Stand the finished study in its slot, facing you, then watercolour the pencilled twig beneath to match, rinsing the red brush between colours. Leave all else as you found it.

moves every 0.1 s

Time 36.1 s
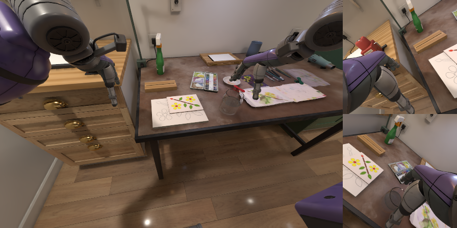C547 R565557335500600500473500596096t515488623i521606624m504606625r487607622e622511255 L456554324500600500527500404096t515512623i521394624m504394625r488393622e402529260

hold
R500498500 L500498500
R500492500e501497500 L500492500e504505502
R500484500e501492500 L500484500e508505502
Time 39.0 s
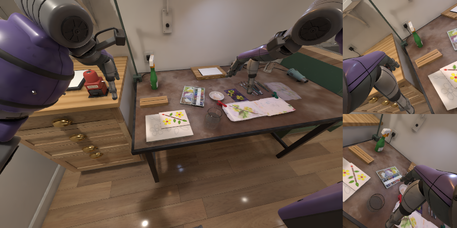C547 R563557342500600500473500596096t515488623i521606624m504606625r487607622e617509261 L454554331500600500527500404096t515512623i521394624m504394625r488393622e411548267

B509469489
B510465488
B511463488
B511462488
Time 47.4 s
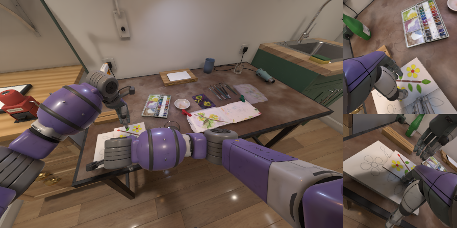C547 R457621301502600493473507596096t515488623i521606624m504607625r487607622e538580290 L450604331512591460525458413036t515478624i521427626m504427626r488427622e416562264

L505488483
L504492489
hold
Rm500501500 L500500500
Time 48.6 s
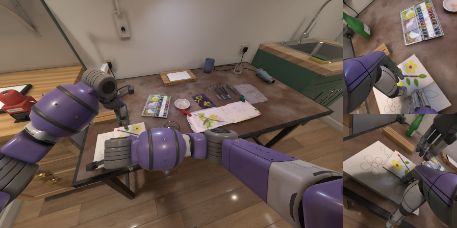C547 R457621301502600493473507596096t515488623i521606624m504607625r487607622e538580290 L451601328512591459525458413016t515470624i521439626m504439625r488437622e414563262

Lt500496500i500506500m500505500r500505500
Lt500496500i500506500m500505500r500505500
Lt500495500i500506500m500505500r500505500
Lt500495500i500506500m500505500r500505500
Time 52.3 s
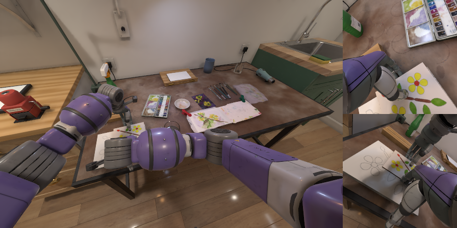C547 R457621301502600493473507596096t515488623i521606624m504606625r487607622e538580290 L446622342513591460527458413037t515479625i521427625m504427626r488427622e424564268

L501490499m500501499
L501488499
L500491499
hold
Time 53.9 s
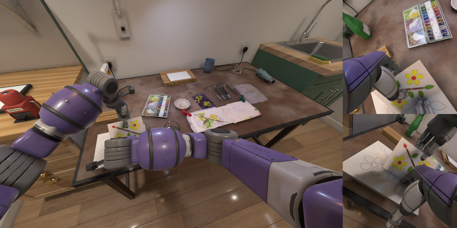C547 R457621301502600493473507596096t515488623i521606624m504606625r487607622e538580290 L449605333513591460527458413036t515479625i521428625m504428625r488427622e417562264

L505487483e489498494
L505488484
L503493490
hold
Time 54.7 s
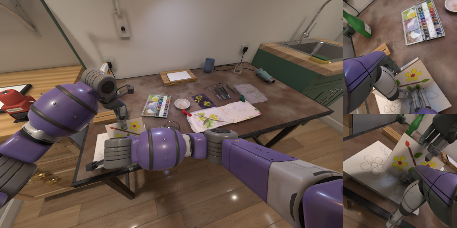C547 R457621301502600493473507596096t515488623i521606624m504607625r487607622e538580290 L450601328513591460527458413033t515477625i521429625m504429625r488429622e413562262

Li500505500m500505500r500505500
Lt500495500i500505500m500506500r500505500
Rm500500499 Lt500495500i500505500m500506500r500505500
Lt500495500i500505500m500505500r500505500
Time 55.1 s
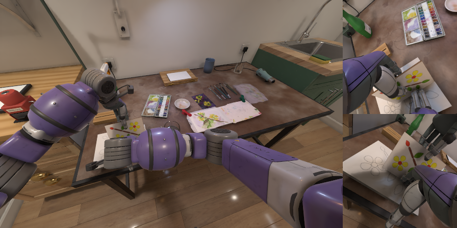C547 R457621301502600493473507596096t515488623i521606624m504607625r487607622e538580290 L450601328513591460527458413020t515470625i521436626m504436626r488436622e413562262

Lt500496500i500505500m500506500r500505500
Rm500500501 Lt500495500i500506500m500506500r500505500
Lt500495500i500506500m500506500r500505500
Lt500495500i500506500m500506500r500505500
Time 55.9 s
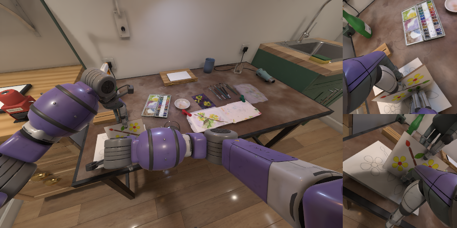C547 R457621301502600493473507596096t515488623i521606624m504606625r487607622e538580290 L450601328513591460527458413001t515464625i521448626m504447626r488448622e413562262

Lt501485494i499507496m500503497
Lt502479492i499506496m500504497r500503499
Lt502481493i500507496m501504498r500503498
R500499500 L500499500t502482493i499511495m501505498r500503498
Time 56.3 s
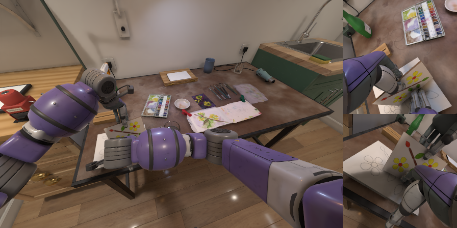C547 R457621301502600493473507596096t515488623i521606624m504606625r487607622e538580290 L450601328513591460527458413000t516461624i521446626m504448625r487450622e413562262

R501489498 L500496501t501483494
R502475495 L500492503
R506460494e498488509 L499488504
R513452496500502500500e500478517 L498487505
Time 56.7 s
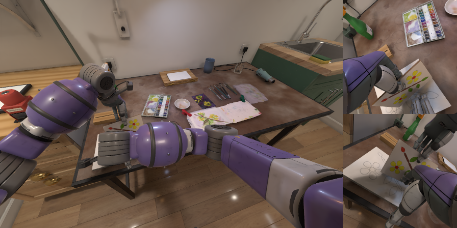C547 R458611300502600493473507596096t515488623i521606624m504606625r487607622e537578292 L450598328513591460527458413000t516461624i520446626m504448625r487451621e413560263

R524451503500505500500e510464527 L497486506
R536456511500508499500e523453532 L495486507501501501500
R548464520500511499500e538447531 L493485509502501501500
R555475524500513499500e548448523 L490488510503500501500
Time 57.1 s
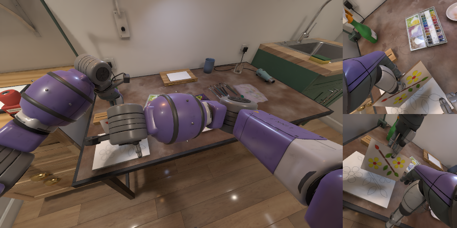C547 R475592305501600494486506599096t515488623i521606624m504606625r487607622e546560304 L448592332512591461526460412000t516461624i520446626m504448625r487451621e413557265

R559481526500514499500e554447515 L487490512504501501500
R559483524500515499500e554447507 L485492513505501502500
R562484522500516499500e555452498 L482495515506501502500
R564486518500516499500e556467489 L480496516506502502500
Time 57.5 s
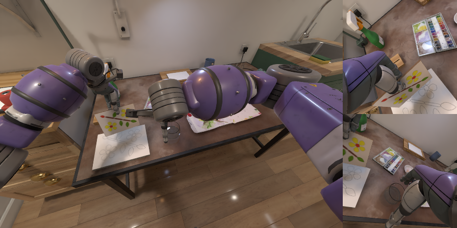C547 R497586313500600495504505600096t515488623i521606624m504606625r487607622e569539307 L442589337509594467526466410000t516461624i520446626m504448625r487451621e412554265

R565488514501517499500e556484481 L479497517506502503500
R565490510501518499500e554490476 L479498517507502503500
R565492506501518499500 L479497517508502502500
R565495503500518499500 L478499516507501502500
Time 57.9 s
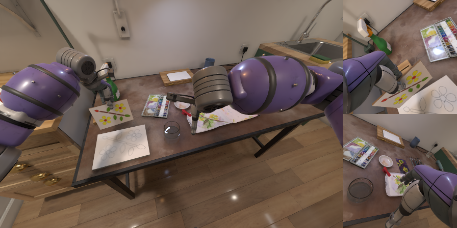C547 R528581318499600496533504594096t515488623i521606624m504606625r487607622e593534297 L432588346505597477524477406000t516461624i520446626m504448625r487451621e410553265

R566496500501518499500 L478497517507501503500
R565498497501518499500 L479498517507502503500
R566499494501519499500 L479498516507502502500t499483493r501502499
R565500493500519499500 L480498515507502502500
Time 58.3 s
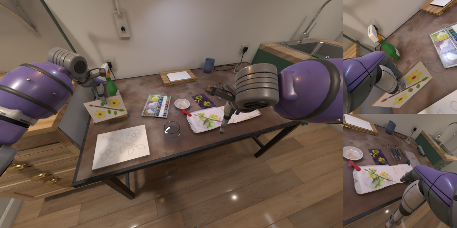C547 R552580317499600497554503584096t515488623i521606624m504606625r487607622e612532278 L424588352502599485522485404000t516461624i520446626m504448625r487451621e410551265

R565500493500519499500 L482499515506501502500
R565500493501519499500 L485501514505501502500
R565500493501519499500 L489505513
R565500492501519499500 L491507513503501501500
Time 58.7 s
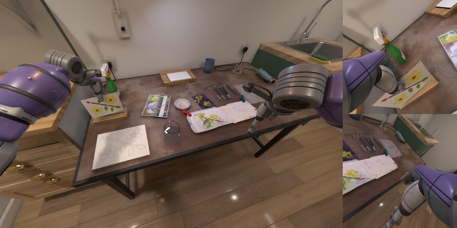C547 R582581313499600499577502564096t515488623i521606624m504606625r487607622e623527255 L417589359499600492521493402000t515461624i520446626m504448625r487451621e411551266

R561500493501518499500e511493455 L493508512
R555500494501516499500 L495508509
R541500495501512499500 L497507507
R531500496500509499500 L498506506
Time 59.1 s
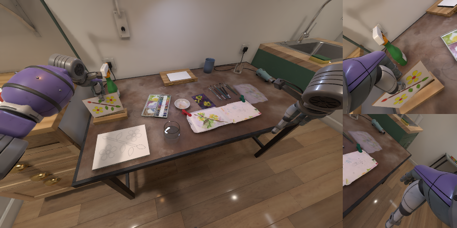C547 R603581310499600500589501546096t515488623i521606624m504606625r487607622e626524239 L415592363499600494521494402000t515461624i520446626m504448625r487451621e414550268

R515500498 L499503503
R506500500500502499500
hold
hold
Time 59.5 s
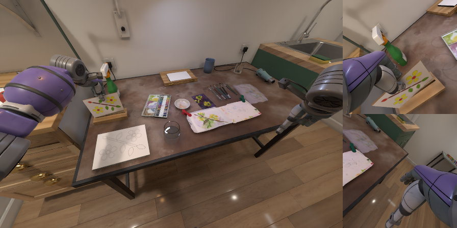C547 R606581310500600500590500544096t515488623i521606624m504606625r487607622e627524237 L415592364499600494521494402000t515461624i520446626m504448625r487451621e414550269

R499500500
hold
R499500500
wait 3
L501501500501502501500
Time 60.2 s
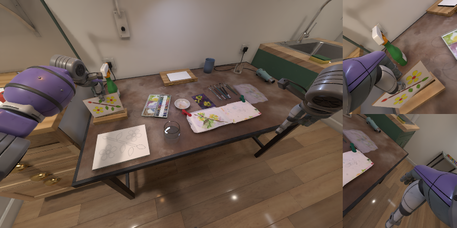C547 R606581310500600500590500544096t515488623i521606624m504606625r487607622e626524238 L415592364498600494520495402000t515461624i520446626m504448625r487451621e414550268

L501503499502506502500
L501505499503509503500
L501506499502507502500
L501507499
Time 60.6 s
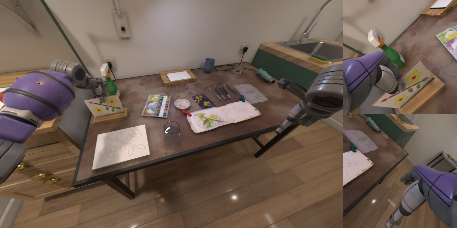C547 R606581310500600500590500544096t515488623i521606624m504606625r487607622e627524238 L415595363495600497511498401000t515461624i520446626m504448625r487451621e413552267

L501506500500501500500
L500505500
L500506500
L500506500
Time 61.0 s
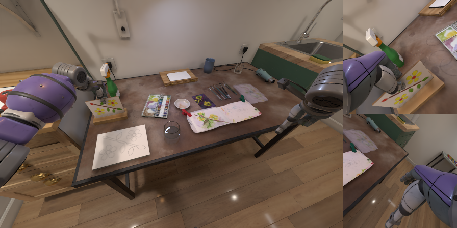C547 R606581310500600500590500544096t515488623i521606624m504606625r487607622e626524238 L415597363495600497510498401000t515461624i520446626m504448625r487451621e413553266

L500506500
L500506500
L500506500
L500505500
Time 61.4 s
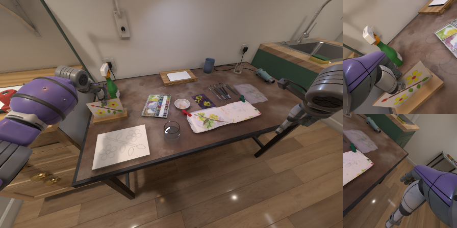C547 R606581310500600500590500544096t515488623i521606624m504606625r487607622e626524238 L415600363495600497510498401000t515461624i520446626m504448625r487451621e414555266

L500505500
L500506500
L500505500
hold
L500500500
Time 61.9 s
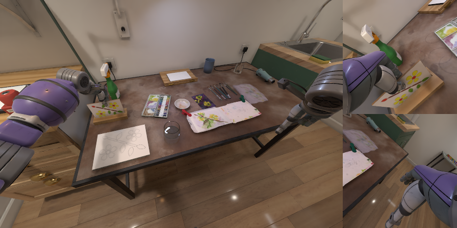C547 R606581310500600500590500544096t515488623i521606624m504606625r487607622e626524238 L415601364495600497510498401000t515461624i520446626m504448625r487451621e414555266

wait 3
Lt498484494m500504499r500501499
hold
Lt499490497i500507498m500502499r500501500
Lt500498499i500501499m500500499
Lt500501500i500499500m500499500r500499500
Lt500501500i500499500m500499500r500498500
Lt500502500i500498500m500498500r500497500
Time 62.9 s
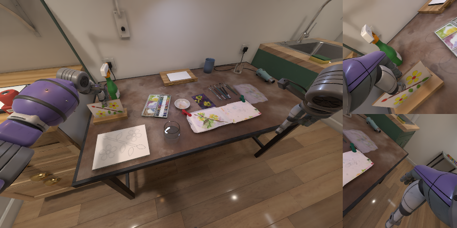C547 R606581310500600500590500544096t515488623i521606624m504606625r487607622e626524238 L415601364495600497510498401002t515463624i520444626m504447625r487450622e414555266

Lt500502500i500498500m500497500r500497500
Lt500507500i500493500m500491500r500490500
Lt500512500i500488500m500487500r500485500
Lt500511500i500488500m500487500r501489500
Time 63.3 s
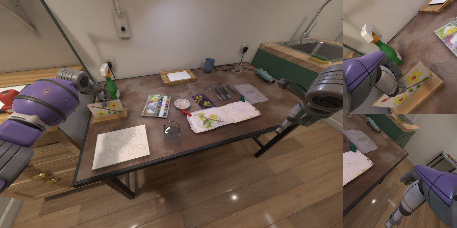C547 R606581310500600500590500544096t515488623i521606624m504606625r487607622e626524238 L415601364495600497510498401017t515470624i520437626m504438625r487439622e414555266

Lr500490500
Li501497500r500494500
hold
hold
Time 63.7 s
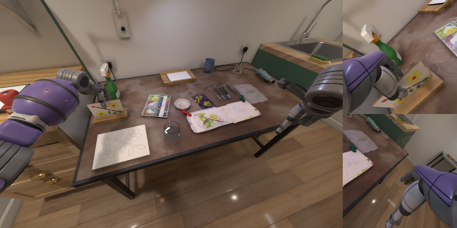C547 R606581310500600500590500544096t515488623i521606624m504606625r487607622e626524238 L415601364495600497510498401032t515476624i521430626m504430625r487430622e414555266

hold
hold
hold
L500496500
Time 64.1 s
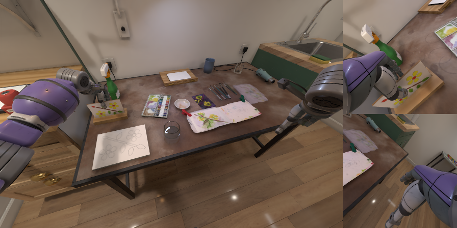C547 R606581310500600500590500544096t515488623i521606624m504606625r487607622e626524238 L415601364495600497510498401032t515477624i521430626m504430625r487429622e414555266

L500488500
L501477499
L502467498501502499500
L503465496501505499500
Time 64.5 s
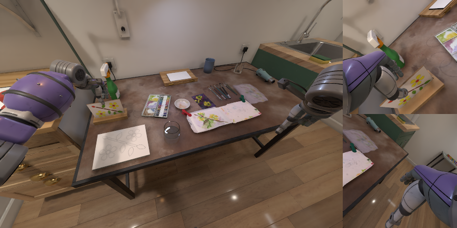C547 R606581310500600500590500544096t515488623i521606624m504606625r487607622e626524237 L415594363495600498510498401032t515477624i521430626m504430625r487429622e412552266

L505472492502509499500
L508480489504513498500
L509488486504515497500
L511492485505516497500
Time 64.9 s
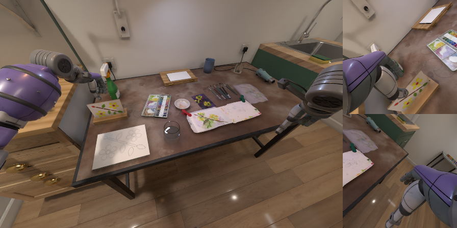C547 R606581310500600500590500544096t515488623i521606624m504606625r487607622e626524238 L418583359498600504492504400032t515477624i521430626m504430625r487429622e406552262

L512497485505517497500
L511499485505517497500
L511499485505517496500
L511500485505517496500
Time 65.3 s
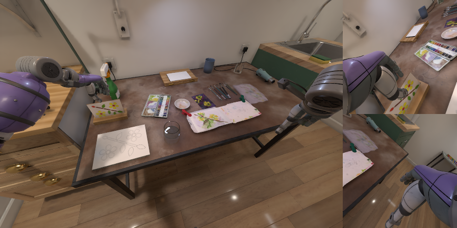C547 R606581310500600500590500544096t515488623i521606624m504606625r487607622e626524237 L423582354503599510472511405032t515477624i521430626m504430625r487429622e402556255

L511500485505518497500
L511500485505517497500
L511500485505517497500
L511500486504517497500e496503492
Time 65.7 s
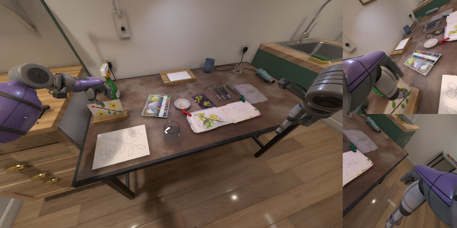C547 R606581310500600500590500544096t515488623i521606624m504606625r487607622e626524238 L429582347512598517447521418032t515477624i521430626m504430625r487429622e399559250

L511500486504516497500
L508500488503513497500
L506501491502510498500
L504500495502507498500
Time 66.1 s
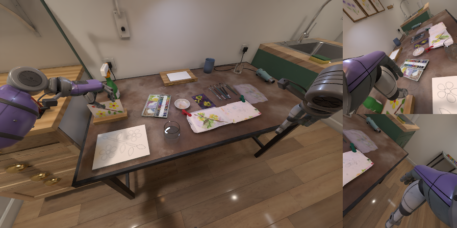C547 R606581310500600500590500544096t515488623i521606624m504606625r487607622e626524238 L432582342519596519433527431032t515477624i521430626m504430625r487429622e398561248

L503500498
hold
hold
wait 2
B500497503
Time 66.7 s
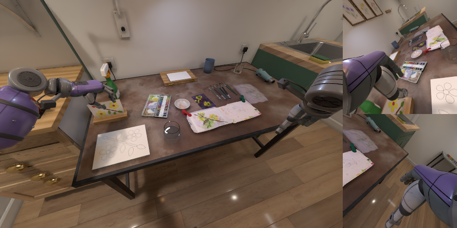C547 R606581310500600500590500544096t515488623i521606624m504606625r487607622e626524238 L433582341521596519431528433032t515477624i521430626m504430625r487429622e398561247

B500494508
B500490512
B500487516
B500483520
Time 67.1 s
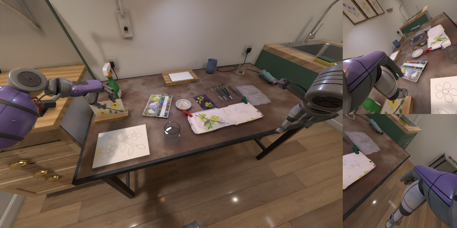C547 R606581310500600500590500544096t515488623i521606624m504606625r487607622e627524239 L433582341521596519431528433032t515477624i521430626m504430625r487429622e399561247

B501480525
B501476529
B501473532
B500470535
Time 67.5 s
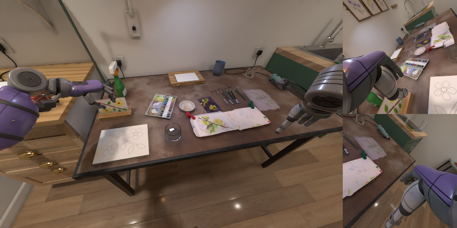C547 R606581310500600500590500544096t515488623i521606624m504606625r487607622e628524239 L433582341521596519431528433032t515477624i521430626m504430625r487429622e399561247

B501469538
B501467541
B502465544
B501462546
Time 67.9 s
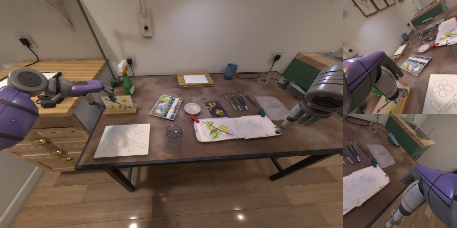C547 R606581310500600500590500544096t515488623i521606624m504606625r487607622e627524238 L433582341521596519431528433032t515477624i521430626m504430625r487429622e399561248

L501500500 B501461546
B502460548
B502460549
B502461548
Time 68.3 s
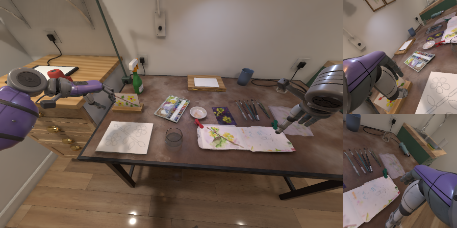C547 R606581310500600500590500544096t515488623i521606624m504606625r487607622e626524238 L433582341520596519431528433032t515477624i521430626m504430625r487429622e398561247

B502460549
B502461548
B501461548
B501462546
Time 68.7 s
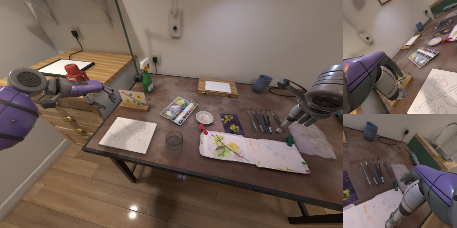C547 R606581310500600500590500544096t515488623i521606624m504606625r487607622e626524238 L433582341521596519431528433032t515477624i521430626m504430625r487429622e398561247

B501464543
B501465542
B501468540
B501470537
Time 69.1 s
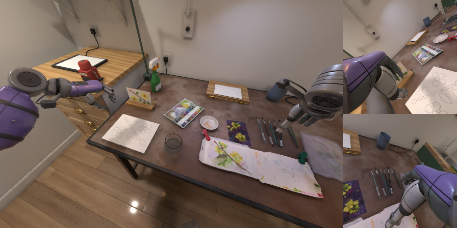C547 R606581310500600500590500544096t515488623i521606624m504606625r487607622e626524238 L433582341520596519431528433032t515477624i521430626m504430625r487429622e398561247

B501472534
B501475529
B501479526
B500481523
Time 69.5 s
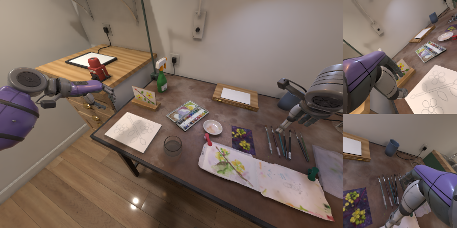C547 R606581310500600500590500544096t515488623i521606624m504606625r487607622e626524238 L433582341521596519431528433032t515477624i521430626m504430625r487429622e398561247

B500485518
B500489514
B500493510
B500496505
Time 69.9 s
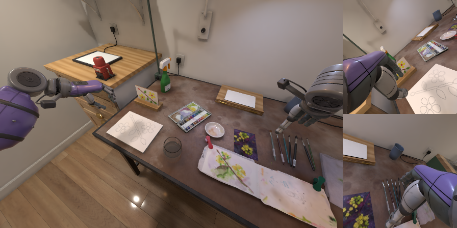C547 R606581310500600500590500544096t515488623i521606624m504606625r487607622e626524238 L433582341520596519431528433032t515477624i521430626m504430625r487429622e398561247

hold
hold
hold
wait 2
Ri501500500r500492501
